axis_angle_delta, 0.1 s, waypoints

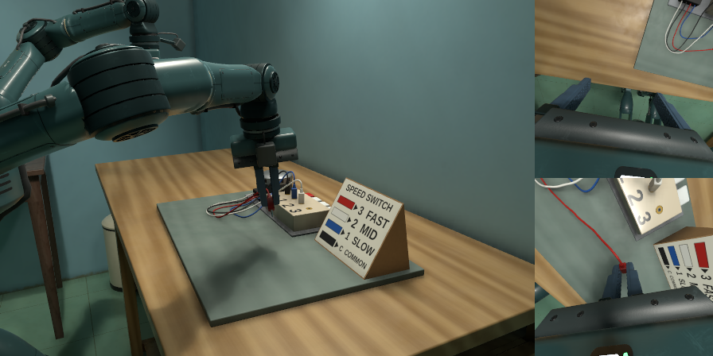R 564 -142 106, 12 7 -99, 96 -27 10, 11. L 420 254 256, 0 0 -100, 0 -100 0, 110. Base. Camera 284 -840 354, 35 90 -27, 93 -38 -3

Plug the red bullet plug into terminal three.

right position: 2.2 1.4 0.8; rotation: 0.94 -0.27 -0.23 13.8; gripper: 0.0
left position: 0.0 0.0 0.0
base: 0.0 0.0 0.0
